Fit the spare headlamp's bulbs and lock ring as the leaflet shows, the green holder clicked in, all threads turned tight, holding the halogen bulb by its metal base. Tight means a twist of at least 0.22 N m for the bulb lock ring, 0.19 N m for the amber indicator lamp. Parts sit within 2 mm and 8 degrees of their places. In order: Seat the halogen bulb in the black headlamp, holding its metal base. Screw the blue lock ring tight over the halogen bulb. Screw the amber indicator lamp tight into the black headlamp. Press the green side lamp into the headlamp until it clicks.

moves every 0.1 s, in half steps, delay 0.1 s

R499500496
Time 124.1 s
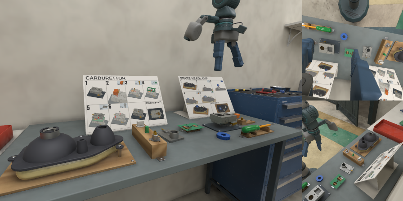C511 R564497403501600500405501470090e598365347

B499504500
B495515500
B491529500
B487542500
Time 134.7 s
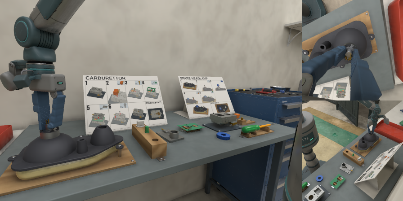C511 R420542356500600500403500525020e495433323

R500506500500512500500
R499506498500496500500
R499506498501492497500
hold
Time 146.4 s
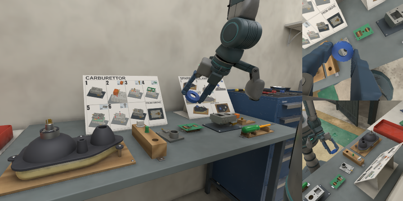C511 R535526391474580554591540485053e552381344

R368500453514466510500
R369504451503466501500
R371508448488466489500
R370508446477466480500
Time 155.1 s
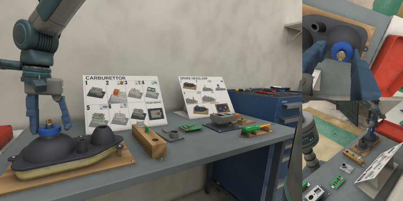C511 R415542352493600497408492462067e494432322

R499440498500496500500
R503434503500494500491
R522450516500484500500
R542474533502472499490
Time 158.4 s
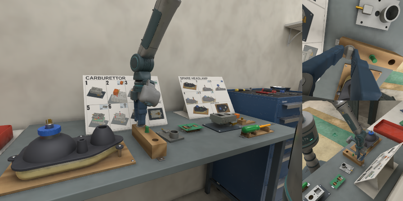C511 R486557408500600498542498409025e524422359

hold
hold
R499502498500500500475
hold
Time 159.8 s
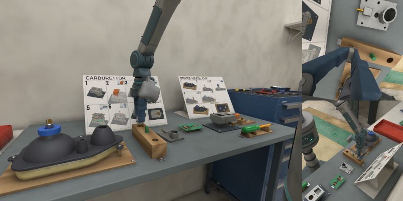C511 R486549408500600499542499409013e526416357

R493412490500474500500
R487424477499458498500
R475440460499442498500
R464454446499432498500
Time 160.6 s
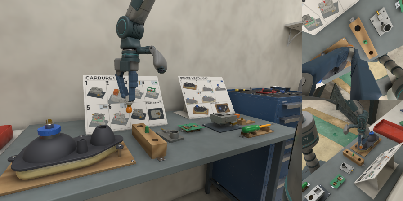C511 R474526390502600500595498470013e524399342

R455500430500430500500
R456504432500432500500
R458510432500436500500
R461514435500444500500
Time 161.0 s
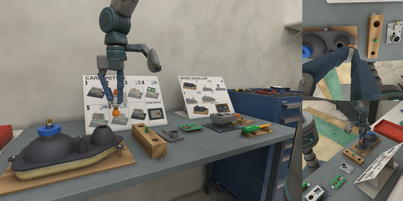C511 R465527375502600501598498521013e518399334

R466518444500460500500
R472516456501476502500
R483510474501488502500
hold
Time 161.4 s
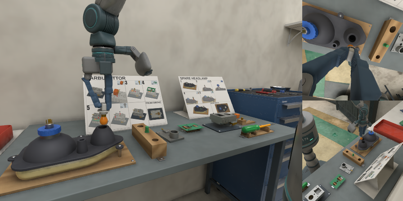C511 R460530367502600501591498541013e515400330

hold
hold
R490508516
R484514534
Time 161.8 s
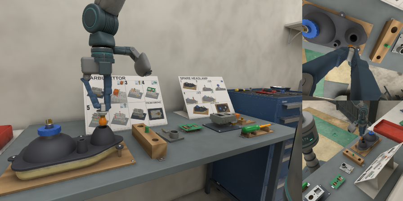C511 R459530368501600501591498541013e514401330

R484522536
R489526524
R493538513
R497550503
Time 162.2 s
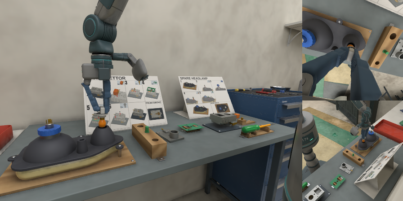C511 R457536374502600501591498541013e511408334

R499552498
R497540497
R499526496
R497512499
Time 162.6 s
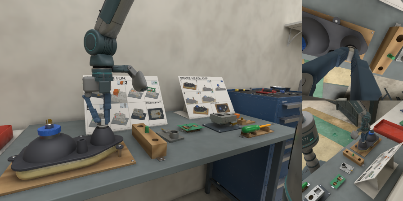C511 R456545374501600501591498541013e509413336

R499506498
hold
hold
R501506496500518500500
R501506496500538500500
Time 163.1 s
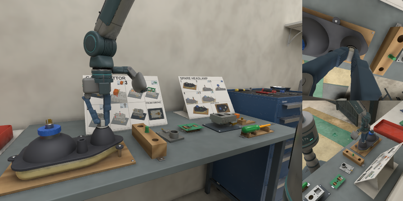C511 R456545374502600501591498541013e509413336

R500506494498554501500
R500506494498564501500
R500506494500568500500
R500506494497570499500
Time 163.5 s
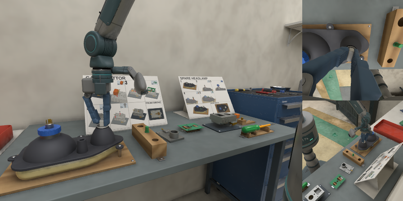C511 R457545373501600501600499499013e509413336

R500506494497570499500
R498506494498570501500
R498506494498570501500
R498506494498572501500
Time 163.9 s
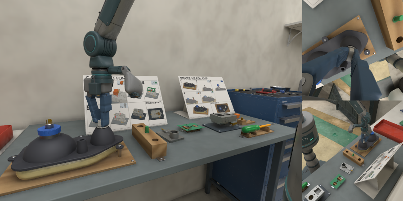C511 R456545372501600500586499450013e509413336

R498506494498572501500
R496506495498568501500
R496506495498558501500
R497506497498544501500
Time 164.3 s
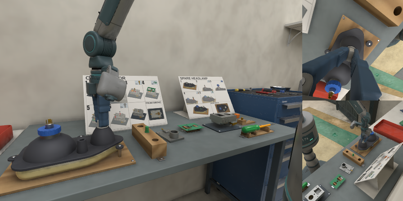C511 R456545372501600499552499414013e509414335

R499506496498526501500
hold
hold
R499504498498504501512
hold
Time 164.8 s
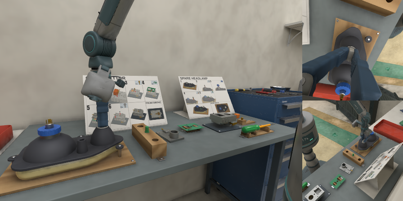C511 R456545372501600499540499408013e509414335

hold
R499504498
hold
hold
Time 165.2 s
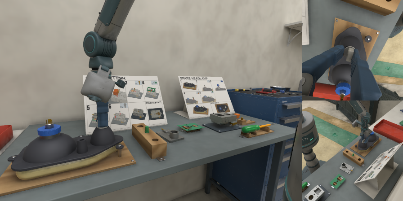C511 R456546371501600499538498408025e509414336

R501500496
R502494493
R500476494500502500500
R499458498503504501500
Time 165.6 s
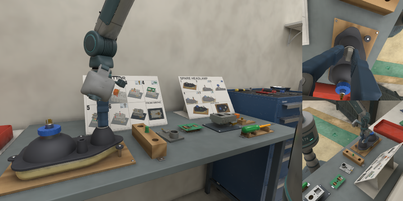C511 R456545371500600498538498408025e509413335

R505448503504510505500
R515452508507518510503
R531468518512532517500
R543486524514542525500
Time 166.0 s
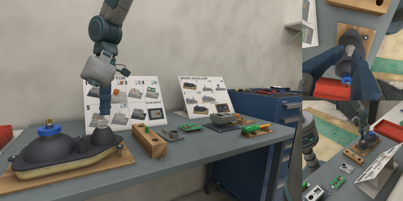C511 R460534373492600505524506403028e516401333

R552496532516552531500
R558498536515558535500
R556502533514560538500
R561506535514558539500
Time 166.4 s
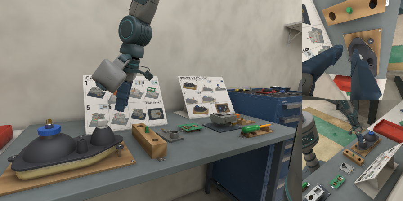C511 R472534381472594522480516403028e525392335

R559514536513558542503
R551520530512556544500
R546532527510550545500
R541538525509544541500
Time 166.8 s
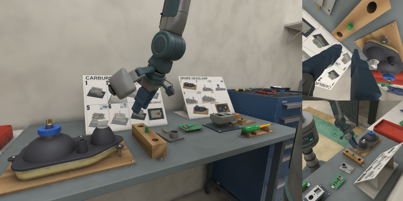C511 R483537388459582540443511419031e528393340

R533542517506532532500
R523540512504518520500
R513526507503508510500
hold
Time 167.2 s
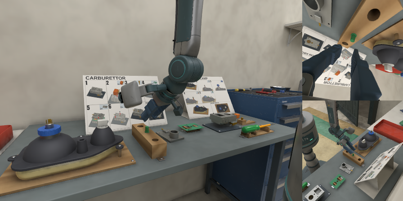C511 R490546392452571552426500432031e525406350

hold
hold
R489518504502500499496
R482534508500500500494
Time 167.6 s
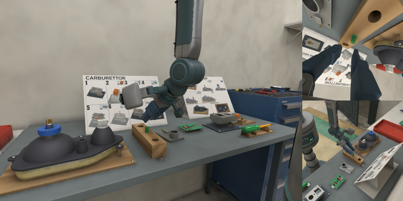C511 R489547392452570552426500433031e524408350

R487542504
R494536502
R500526500502500499500
R504518501
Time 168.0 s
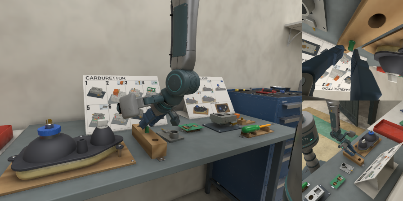C511 R487554393452571552426500433025e522415353

hold
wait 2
R499502498500500500475
hold
hold
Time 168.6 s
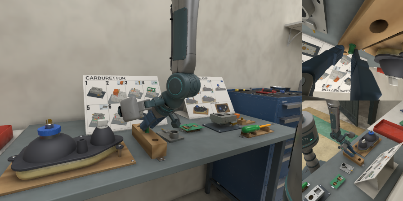C511 R488555394452571552426500433025e522416353

hold
hold
hold
hold
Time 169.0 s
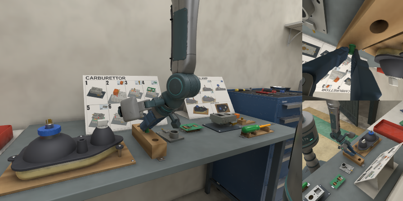C511 R488555394452570552426500433012e522416354

hold
hold
hold
R499498498
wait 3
R499478498
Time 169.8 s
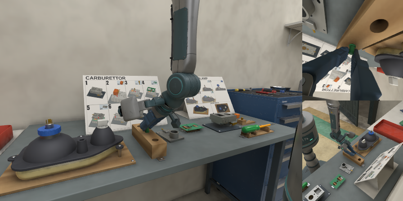C511 R488555394452571552426500433012e522416353

R499454496501500497500
R494426495501498497500
R486410490501494497500
R470408478501490497500
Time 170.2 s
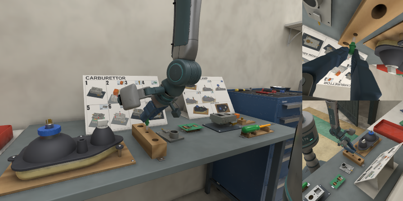C511 R487541393452571552427501431012e526402347

R450420461503486497500
R429444447502482499500
R415466436500480500500
R410482434498480501500
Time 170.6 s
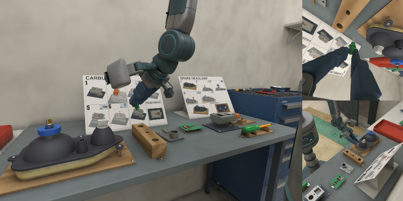C511 R474527383447571547436503423012e526392335

R410490432498480501500
R409496430499480503500
R409504430499482503500
R414518433498482501500
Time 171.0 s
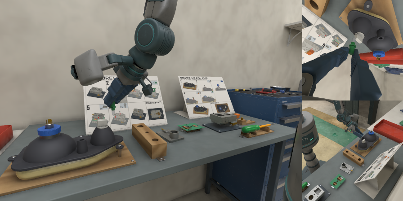C511 R455526368441571539447502415012e519393326

R422530438498484501500
R441534453499488503500
R461534468499492503500
R480522483
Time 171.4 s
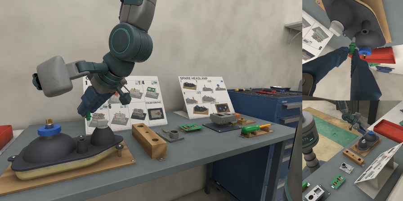C511 R442533359437571532455501411012e511399322

hold
hold
hold
R495514483500498500500
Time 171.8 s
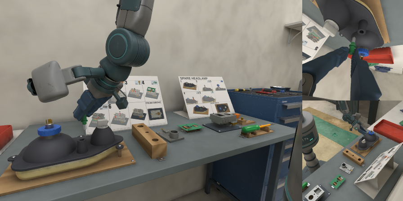C511 R441534358437571532456501410012e510400322

R493528471500496500500
R494540475500496500500
R496544487
R498542494
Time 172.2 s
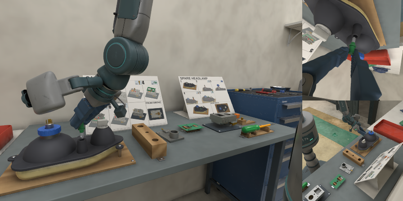C511 R440541354436571530458500409012e506406321

R499536496
R499520498
R499508498
hold
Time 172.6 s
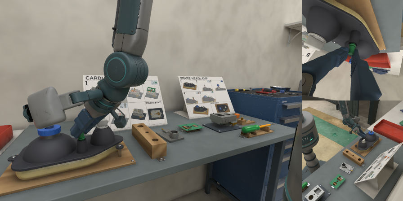C511 R440546354436571530458500409012e504410322

hold
R499506498
R499512498
R499514498
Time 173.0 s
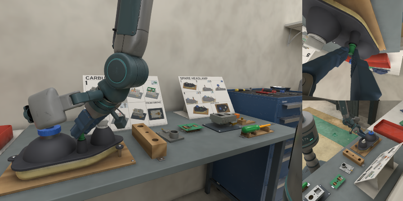C511 R440546354436571530458500409012e503411323

R499516496
R499520496
R499520498
hold
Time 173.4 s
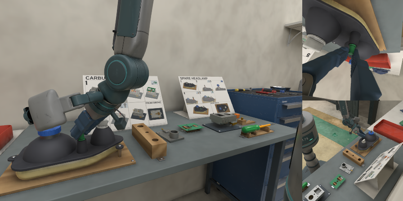C511 R440546354436570530458500409012e503411323

hold
R499514498
R499508498
R499502496
R499496496
hold
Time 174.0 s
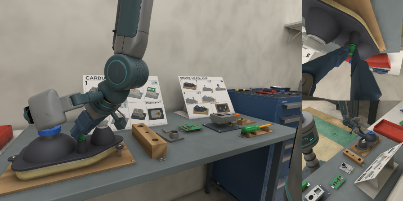C511 R440547354436571530458500409012e503411323

hold
R499498496
R499500498502500499515
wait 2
R499502498
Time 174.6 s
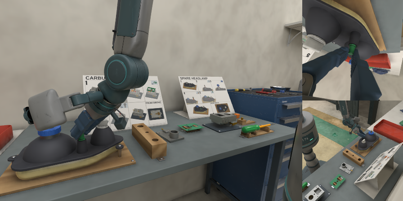C511 R440546354436571530458500409015e503411323

hold
R498500494
R498492492
R498474492498500501500
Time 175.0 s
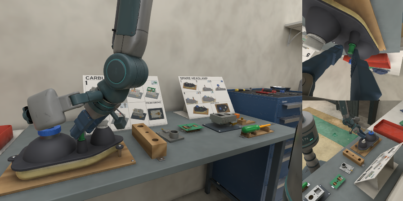C511 R440545353436571530458500409027e503410322

R498454494498500501508
R506432494
R519420488502500499524
R530418482
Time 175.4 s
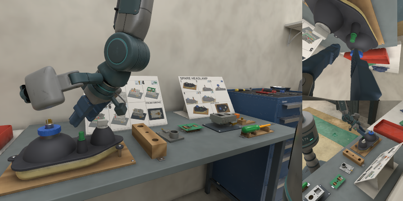C511 R441534352436571530458500409040e508402320

R537428478500500500511
R534444481
R525460486
R510480493
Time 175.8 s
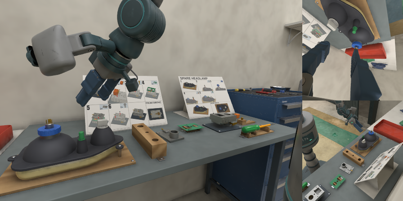C511 R450519349435570530458500409061e520386315

hold
R497502497
hold
hold
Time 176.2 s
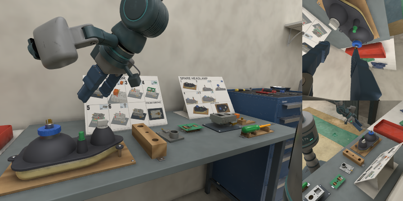C511 R450518348436570530458500409061e520385314

hold
hold
hold
hold
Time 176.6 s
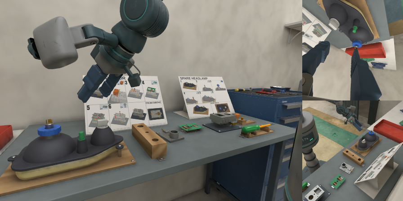C511 R450518348436570530458500409061e520385314

hold
hold
hold
hold
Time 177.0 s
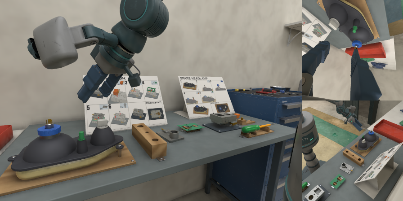C511 R450518348436570530458500409061e520385314

done
